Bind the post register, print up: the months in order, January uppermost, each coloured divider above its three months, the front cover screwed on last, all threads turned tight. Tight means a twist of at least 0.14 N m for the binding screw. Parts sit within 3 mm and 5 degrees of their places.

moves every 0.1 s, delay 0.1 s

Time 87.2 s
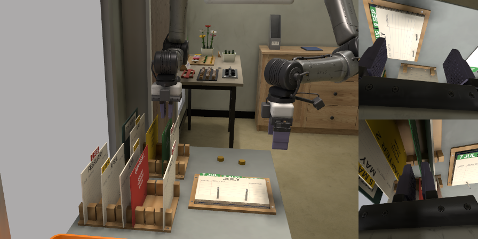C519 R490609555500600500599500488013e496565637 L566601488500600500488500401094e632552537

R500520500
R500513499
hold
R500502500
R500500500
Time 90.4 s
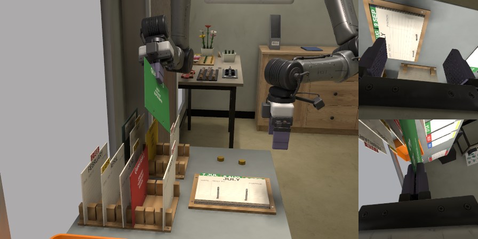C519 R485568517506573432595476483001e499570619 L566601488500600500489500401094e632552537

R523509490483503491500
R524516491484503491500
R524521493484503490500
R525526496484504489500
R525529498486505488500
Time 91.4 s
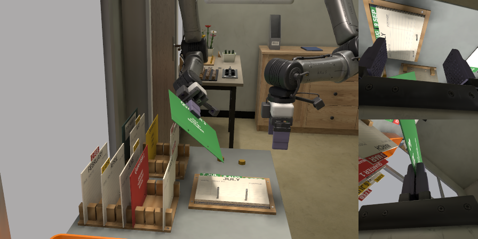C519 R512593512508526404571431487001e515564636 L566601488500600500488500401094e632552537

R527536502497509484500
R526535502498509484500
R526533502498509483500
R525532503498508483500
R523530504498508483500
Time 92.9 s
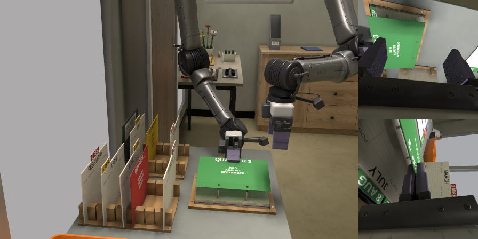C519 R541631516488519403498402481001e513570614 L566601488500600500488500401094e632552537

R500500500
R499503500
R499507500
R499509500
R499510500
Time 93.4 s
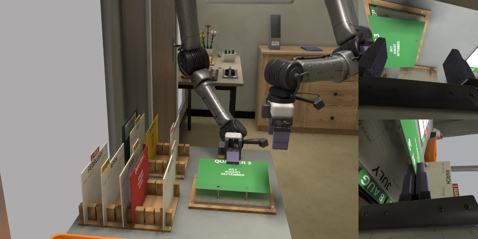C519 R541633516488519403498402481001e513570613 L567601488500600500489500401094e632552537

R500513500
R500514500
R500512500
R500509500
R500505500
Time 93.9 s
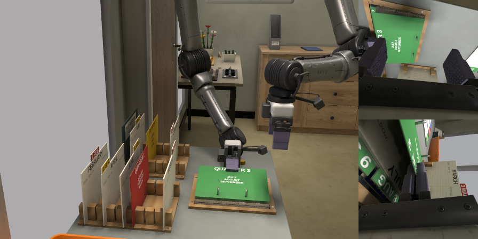C519 R541639516488519402498402482001e514570606 L567601488500600500489500401094e632552537

hold
hold
R500500500500500500514
hold
hold
hold
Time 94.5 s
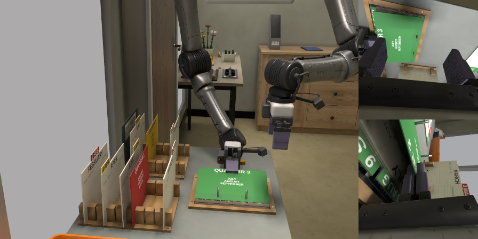C519 R541640516488519402498402481006e514570605 L567601488500600500489500401094e632552537

hold
hold
R500500501500500500514
R501500507
R502500515
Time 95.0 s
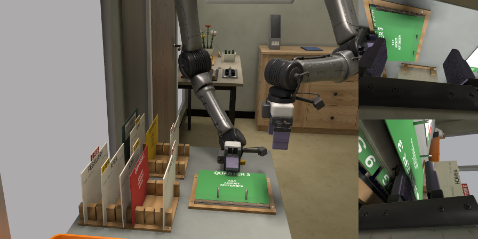C519 R541640516488519402498402482028e514570605 L567601488500600500489500401094e632552537

R503500524
R504499528500500501500
R504499522502495505500
R503500511505489509485
R500500500507487511500
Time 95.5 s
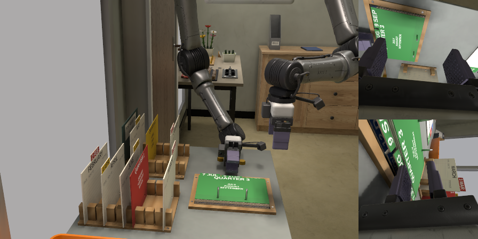C519 R543640528492521402504402479029e513570614 L567601488500600501489501401094e632552537

R498499493508487512500
R497498486508486512500
R495497481508486511500
R492495476508487511500
R491494473507486511500
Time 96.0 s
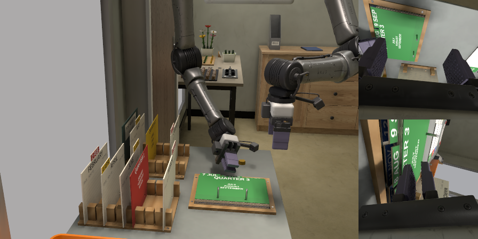C519 R541639521511535407531410470014e506570619 L566601488500600500489500401094e632552537

R489492470507486511500
R486490468507486511500
R485487469506485510500
R483485470507485510500
R480482470509486511500
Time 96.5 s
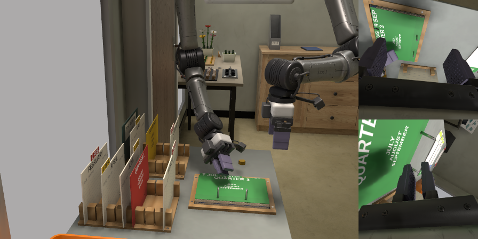C519 R534633505526550417557423472014e510570614 L567601488500600500489500401094e632552537

R480479471510488511500
R478475473511489511500
R475472475513491511500e501500471
R472470477514492511500e494500469
R471469480514492511500e485500467
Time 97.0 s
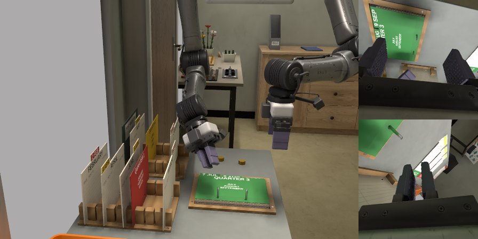C519 R522620490529571436577443472014e515570601 L566601488500600500488500401094e632552537

R466470484514492511500e477500467
R462471487514492510500e472498466
R458475491514492510500
R454480494515492511500
R450487499515492510500
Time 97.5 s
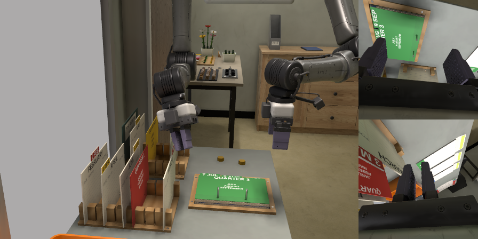C519 R501604482520590461591468473014e502569583 L567601488500600500489500401094e632552537

R448492502515492510500
R449497505515492510500
R453500505514491509500
R460502507514491509500
R468505507514492509500
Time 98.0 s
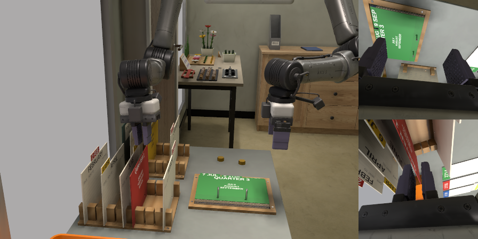C519 R474602484507599489598491482014e482564570 L566601488500600500489500401094e632552537

R482518504509495506500
R495531501
R501535501
R501529501
R500520500
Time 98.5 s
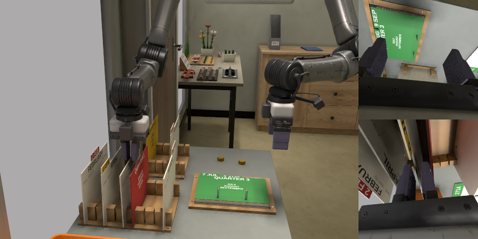C519 R468614486500600501599500488014e477561566 L567601488500600500489500401094e632552537

R500513499
hold
R500501500
hold
hold
R500500500500500500486
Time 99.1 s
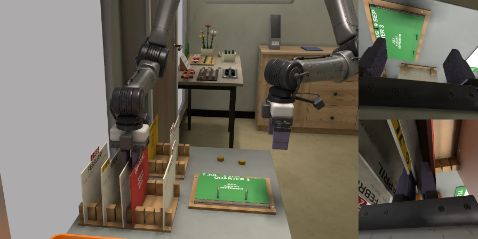C519 R468619485500600500599500488014e478561565 L567601488500600500489500401094e632552537

hold
hold
hold
hold
hold
hold
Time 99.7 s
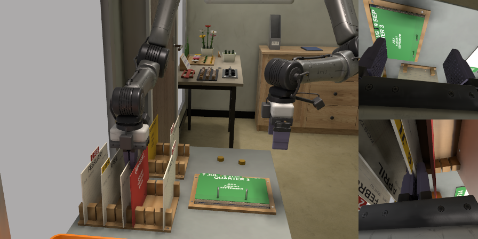C519 R468619485500600500599500488003e478561565 L567601488500600500489500401094e632552537

R500498500
R500492500498500500500
R500485500497500500500
R500474499494500501500
R500461497491500501500
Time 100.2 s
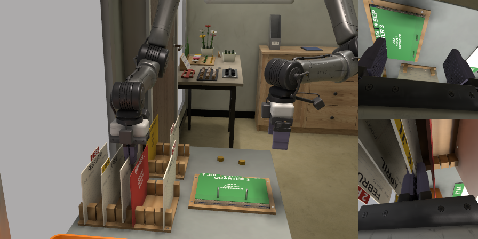C519 R468614485500600497599500488002e478562567 L567601488500600500489500401094e632552537

R499452498488501501500
R497447498486502502500
R498446499485503503500
R499445499484504503500
R501447500484504502500
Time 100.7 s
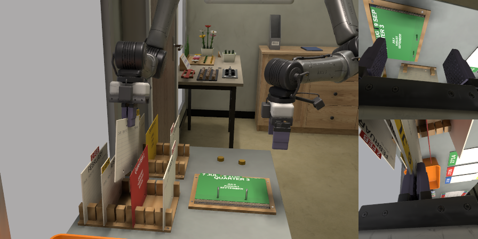C519 R467587484495596472599500485002e475564575 L566601488500600500489500401094e632552537

R504450501484505500500e507504507
R509457501484506498500
R515466502484506496500
R520476503484506494500
R525486503484506492500
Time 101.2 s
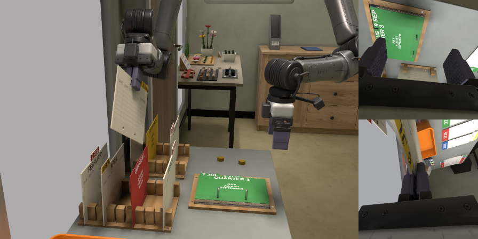C519 R472563485494583445597491476002e480566580 L567601488500600500489500401094e632552537

R528496503485505490500
R531504503485505489500
R533511504486504488500
R535517505486503487500
R535523506487502486500
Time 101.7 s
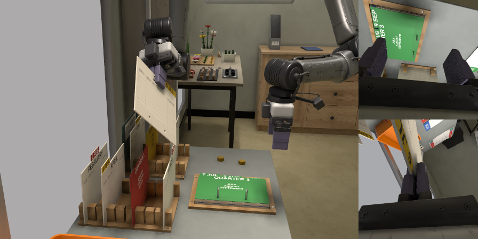C519 R489564487503565424590465473002e497571593 L567601488500600500489500401094e632552537

R535528507487502486500
R535532508488502485500
R536535509489502485500
R534537510489503484500
R533538511490504484500
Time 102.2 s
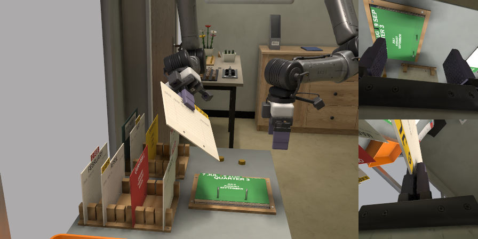C519 R508581491515544411574436480002e512570611 L567601488500600500489500401094e632552537

R532539513492505484500
R532539514493506483500
R529539516495508483500
R527539517496509484500
R525538517497510485500
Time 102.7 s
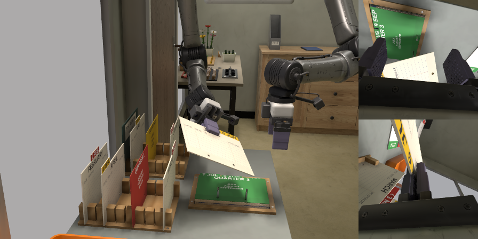C519 R525603499514527405548414482002e514568621 L566601488500600500488500401094e632552537

R523537518497511485500
R521534519498511485500
R519531519498512485500
R517527517497512486500
R515524516497511487500
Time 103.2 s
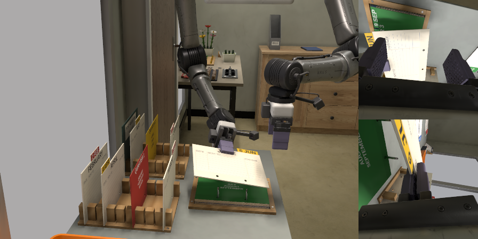C519 R537622510500520402517404480002e512569620 L566601488500600500488500401094e632552537

R511520515498510489500
R508516512498508491500
R506510508498506493500
R502504503
hold
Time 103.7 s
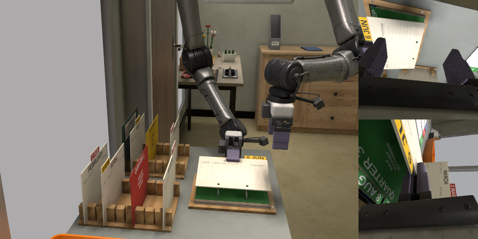C519 R542631516488517402498402483002e516569615 L567601488500600500489500401094e632552537

hold
hold
R500504500
R500508500
R500512499
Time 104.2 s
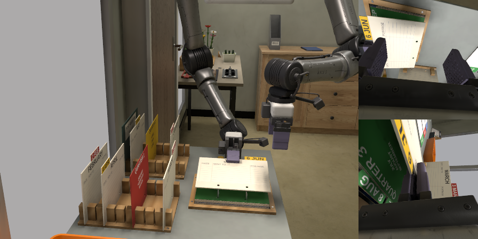C519 R542632516488518402498402483002e517569614 L567601488500600500489500401094e632552537

R500516500
R500516500
R501514500
R501508500
hold
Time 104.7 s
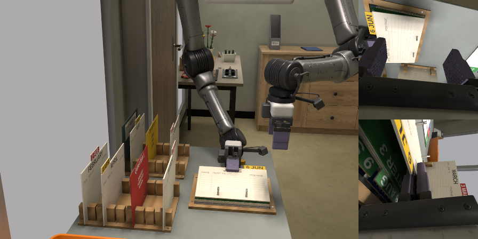C519 R542640516488517402498402483002e517570606 L567601488500600500489500401094e632552537

hold
R499500500500500500511
hold
hold
hold
hold
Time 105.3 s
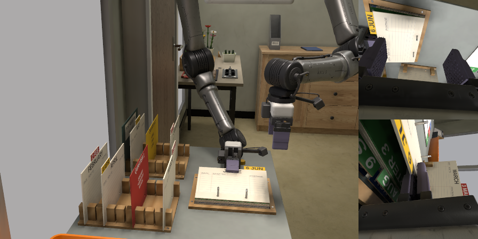C519 R541640516488518402498402483007e517570605 L566601488500600500489500401094e632552537

hold
R501500501500500500514
R501500507
R502500515
R503499524
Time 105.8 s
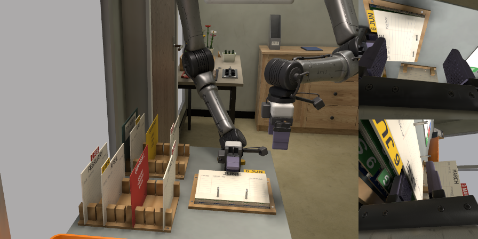C519 R542640517488517402498402483027e517570606 L567601488500600500489500401094e632552537

R504498529501500501500
R503498525502497505500
R501499519504494509486
R498498511506492512500
R496498507506491513500
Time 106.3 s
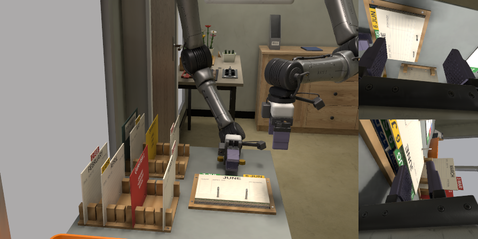C519 R543639530491520403506402479027e515569619 L567601488500600500489500401094e632552537

R494497503507490514500
R492496500507490515500
R490494497507490515500
R489493496507489514500
R487490495506489514500
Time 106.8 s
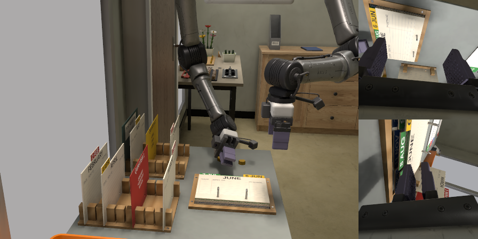C519 R539637531501532405536411471013e512567628 L567601488500600500489500401094e632552537

R485489493506489514500
R484487493506489514500
R482484492506489514500
R480482494506489514500
R479481494506488514500
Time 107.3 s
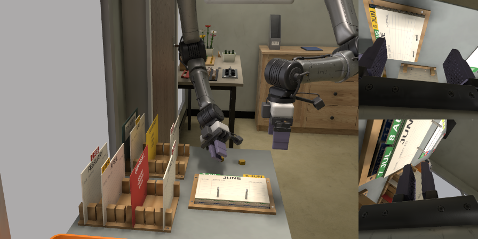C519 R531630527511545411564428472013e514564635 L567601488500600500489500401094e632552537

R479480495506488514500
R478478495507489514500
R478476497507490514500
R477475499508491514500
R476476501509492515500e506499499
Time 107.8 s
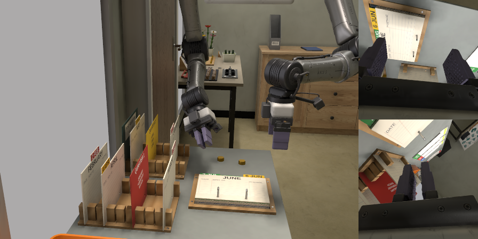C519 R519618525515559421585451481013e516563638 L567601488500600500489500401094e632552537

R476476502510494515500
R475477504512496515500
R473479506513497514500
R473482509513499513500
R472484511514501512500
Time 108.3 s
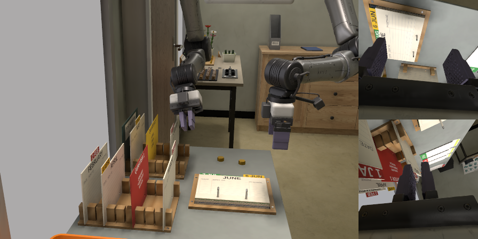C519 R505606527505577436597481484013e518563636 L567601488500600500489500401094e632552537

R471487515516503510500
R469489518517504509500
R467493522518504507500
R466497526518503504500
R464501530519501501500
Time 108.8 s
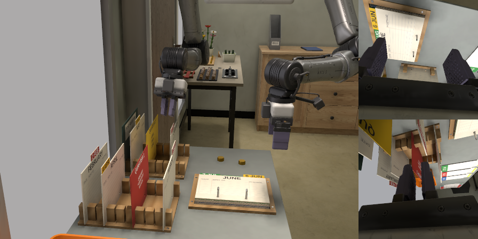C519 R489599536487591462597505478013e515565632 L567601488500600500488500401094e632552537

R464503532519499498500
R466505532517497495500
R469507531515496493500
R473508528512495492500
R479509522508495492500
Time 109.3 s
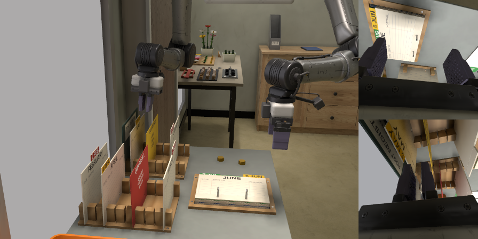C519 R470600553492599493598507483013e500566633 L567601488500600500489500401094e632552537

R488520512504497495500e492499503
R497532504501499498500e503501500
R501534500e505501499
R501529500
R500520500
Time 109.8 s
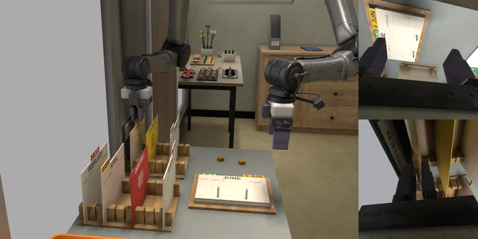C519 R464613559500600500599500488013e496566634 L567601488500600500489500401094e632553537

R500512500
R500506499
hold
hold
hold
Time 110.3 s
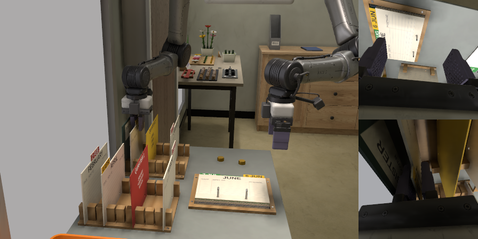C519 R464619559500600500599500488013e496566634 L567601488500600500489500401094e632552537

R500499500500500500487
hold
R500500500
hold
hold
hold
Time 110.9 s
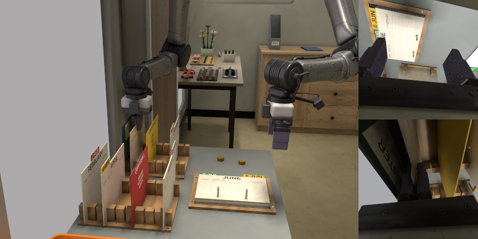C519 R464619559500600500599500488003e496566634 L566601488500600500488500401094e632552537

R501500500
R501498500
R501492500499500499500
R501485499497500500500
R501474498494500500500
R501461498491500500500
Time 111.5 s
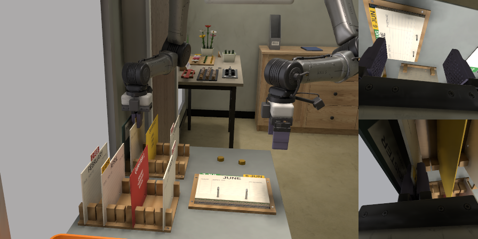C519 R464616558499600498599501488002e496565635 L566601488500600500488500401094e632552537

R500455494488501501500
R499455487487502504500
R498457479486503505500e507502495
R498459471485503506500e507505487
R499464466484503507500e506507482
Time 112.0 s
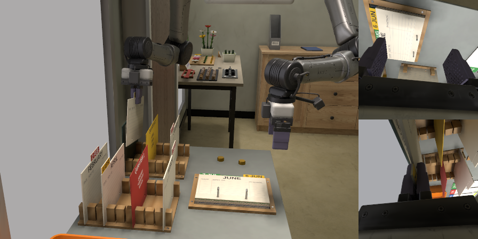C519 R464593553494597476599503485002e498564638 L567601488500600500489500401094e632552537

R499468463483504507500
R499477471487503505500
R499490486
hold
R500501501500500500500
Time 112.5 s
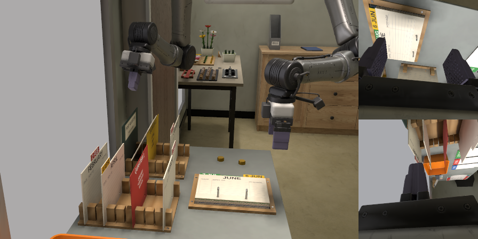C519 R463579538483588455597508479000e500567629 L567601488500600500488500401094e632552537

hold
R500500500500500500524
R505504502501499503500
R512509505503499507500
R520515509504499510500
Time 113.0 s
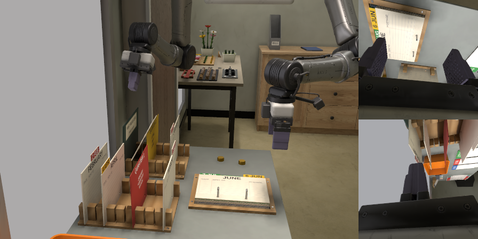C519 R464579538482588455597510480000e501567630 L566601488500600500489500401094e632552537

R524519511504499510500
R528523513504499510500
R530525513504499510500
R528527511504498509500
R522530507505498509500e514492511
